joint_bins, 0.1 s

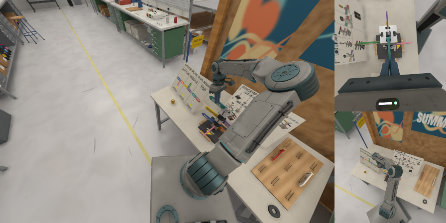R joints 58 48 58 96 -50 84 -18, 490 -219 278, -34 -17 -93, -54 84 4, 5. Torso joints 590. Base. Camera -2 146 833, 60 -3 -80, -6 -100 0

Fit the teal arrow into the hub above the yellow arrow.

128 131 129 129 124 128 132 0 128 128 128 128
